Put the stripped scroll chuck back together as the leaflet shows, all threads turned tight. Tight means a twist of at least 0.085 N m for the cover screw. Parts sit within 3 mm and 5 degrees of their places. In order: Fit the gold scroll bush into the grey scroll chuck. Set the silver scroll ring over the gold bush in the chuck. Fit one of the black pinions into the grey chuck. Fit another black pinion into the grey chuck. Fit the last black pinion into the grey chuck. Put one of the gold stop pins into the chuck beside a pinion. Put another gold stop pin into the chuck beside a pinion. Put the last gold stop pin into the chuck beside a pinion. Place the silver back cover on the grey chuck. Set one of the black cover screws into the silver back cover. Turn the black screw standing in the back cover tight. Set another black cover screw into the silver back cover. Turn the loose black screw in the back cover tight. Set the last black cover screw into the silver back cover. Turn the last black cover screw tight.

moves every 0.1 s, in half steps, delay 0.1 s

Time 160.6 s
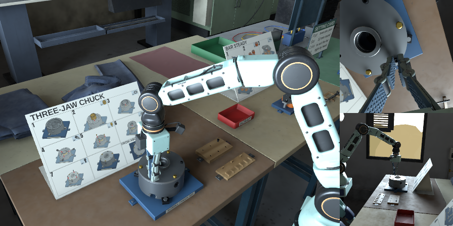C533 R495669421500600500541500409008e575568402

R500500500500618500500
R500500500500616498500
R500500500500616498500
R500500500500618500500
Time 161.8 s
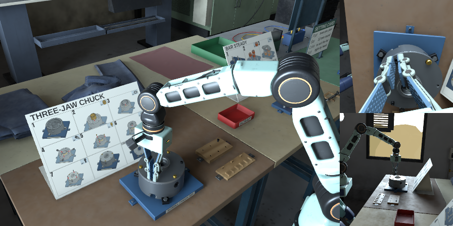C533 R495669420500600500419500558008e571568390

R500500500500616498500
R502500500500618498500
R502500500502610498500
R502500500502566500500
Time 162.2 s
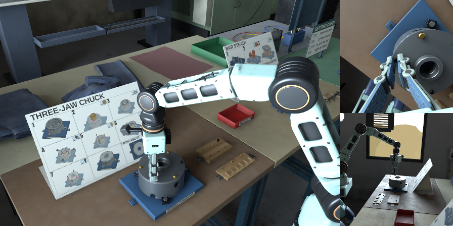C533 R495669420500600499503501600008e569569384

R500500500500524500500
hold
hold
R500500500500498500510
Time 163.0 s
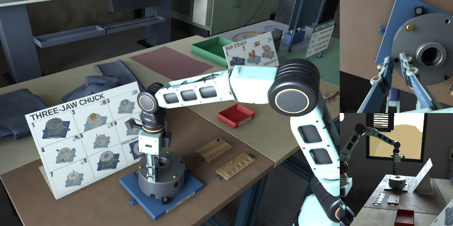C533 R495669420500600500522500598018e569569384

R500500500500452500500
R500500500500408500500
R500500500500388500500
R500500500500386502500
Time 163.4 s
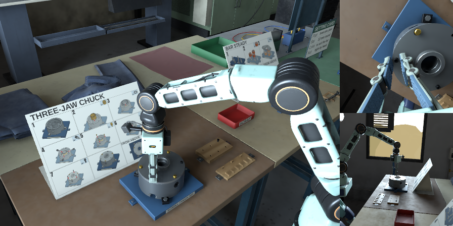C533 R495669420500600500477500597018e570569387

R500500500500382502500
R502500500500384502500
R500500500500382500500
R500500500500384500500
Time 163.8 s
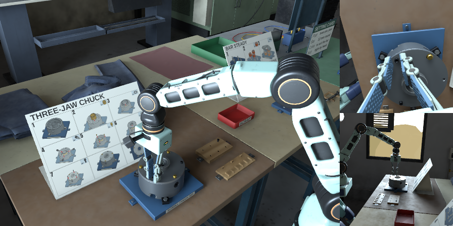C533 R495669420500600500416500554018e571568390

R500500500500384500500
R500500500500384502500
R500500500500382502500
R500500502500384500500
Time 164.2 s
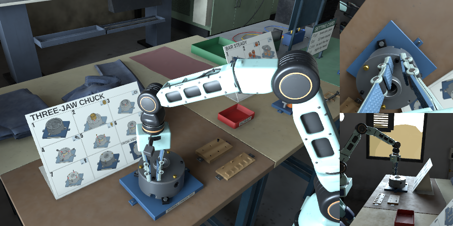C533 R495669420500600500404500470018e573568394

R500500500500386500500
R500500500500384500500
R500500500500384500500
R500500500500384500500
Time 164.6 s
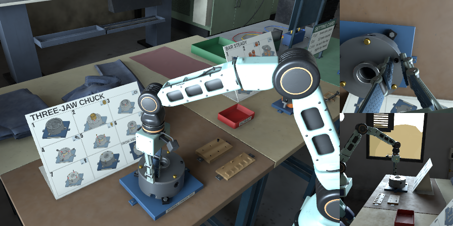C533 R495669420500600500461500408018e574568398

R500500500500384502500
R500500500500384502500e503502514
R500500500500382500500
R500500500500382500500
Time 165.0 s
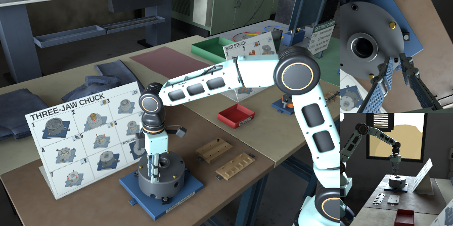C533 R495669420500600500555500416018e575568403

R500500500500384500500
R500500500500384500500
R498500500500384500500
R500500500500390502482
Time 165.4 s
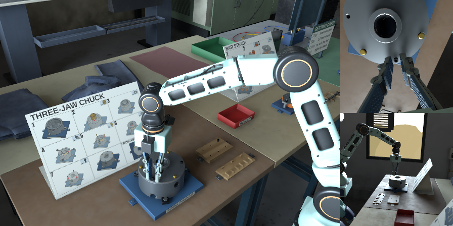C533 R495669420500600500599500488018e576569408

R500500500500432502500
R500500500500476500500
hold
hold
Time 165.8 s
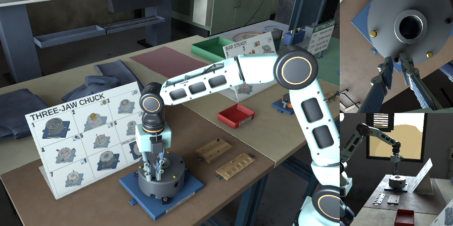C533 R494669420500600500596500529018e576569410

hold
hold
R500500500
R500500500500506500500
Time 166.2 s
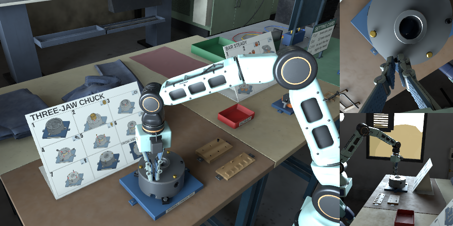C533 R495669420500600500596500529008e576569410

R500500500500544500500
R500500500500586500500
R500500500500606500500
R500500500500610498500
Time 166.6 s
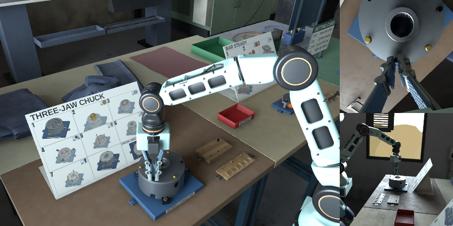C533 R495669420500600500599500487008e576569406

R500500500500610498500
R500500500500610498500
R500500500500608500500
R500500500500610500500
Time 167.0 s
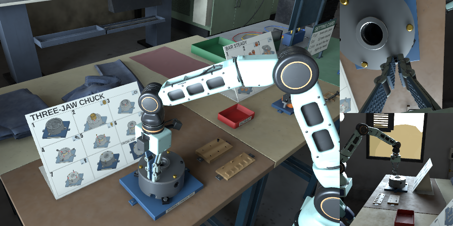C533 R495669420500600500558500419008e575568402

R500500500500610500500
R500500500500610498500
R500500500500610498500
R500500500500610500500
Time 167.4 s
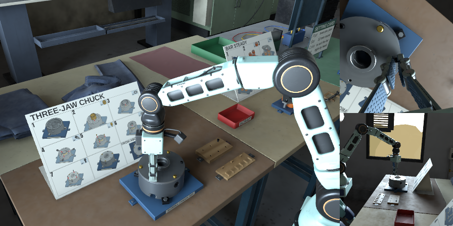C533 R495669420500600500490500400008e574568399

R500500500500610500500
R500500500500608500500
R500500500500610498500
R500500500500610498500
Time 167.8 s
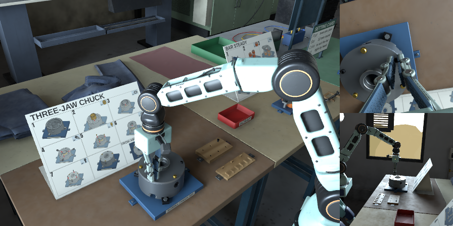C533 R495669420500600500415500447008e572568395

R500500500500610500500
R500500500500610500500
R500500500500608500500
R500500500500610498500
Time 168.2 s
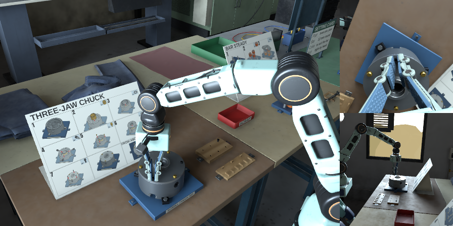C533 R495669420500600500401500516008e572568392

R500500500500608498500
R500500500500602498500
R500500500502564500500
R500500500502522500500
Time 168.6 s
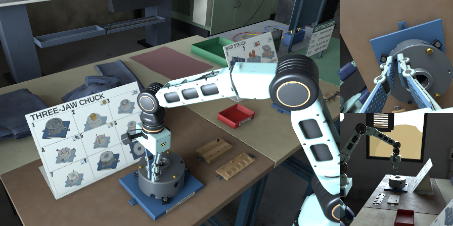C533 R495669420500600499443501582008e570569388

R500500500500504500500
hold
R500500500500504500500
R500500500500526500500
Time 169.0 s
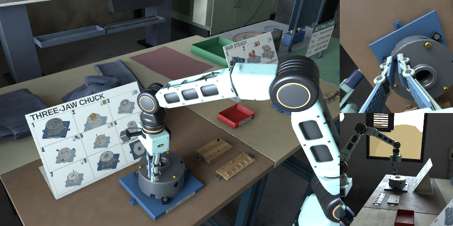C533 R495669420500600500452500588008e570569387

R500500500500552500500
R500500500500564500500
R500500500500564500500
R500500500500564500500
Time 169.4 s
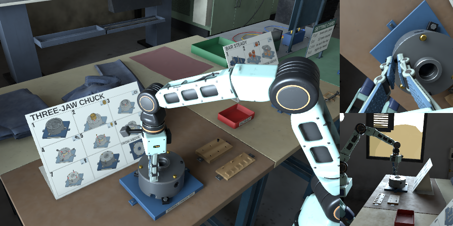C533 R495669420500600500481500598008e570569386

R500500500500562498500
R500500500500540498500
R500500500500514500500
hold
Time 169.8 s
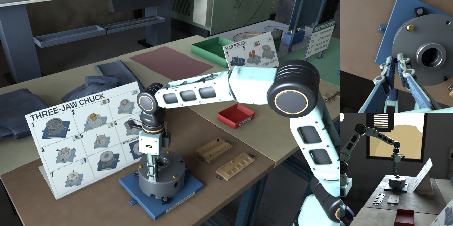C533 R495669420500600500522500597009e568569383

hold
R500500500500500500510
R500500500500500500509
hold
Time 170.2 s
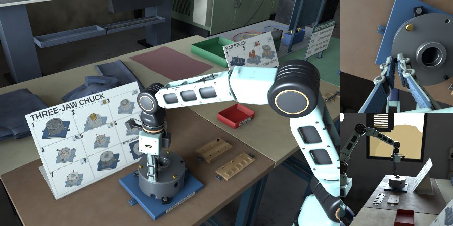C533 R495669420500600500523500597016e569569383

hold
hold
hold
R504476502500490500500
R509450511500478500500
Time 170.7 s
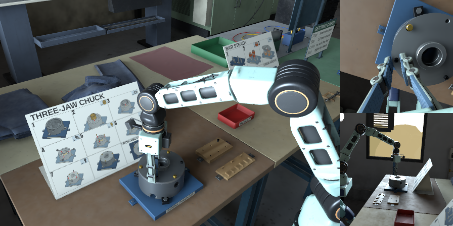C533 R495667421500600500520500598018e569569383

R526440533500456500500
R547448559500436500503
R564466581500422500500
R575486594500416500503
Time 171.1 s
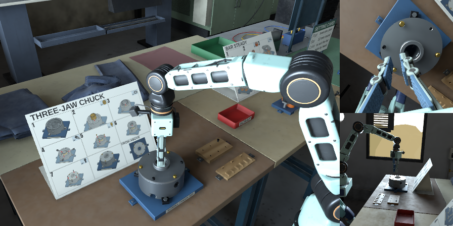C533 R502657430500600500484500599021e575566387

R579496598500414500500
R579500598500418500500
R579504598500418500500
R579514598500418500500
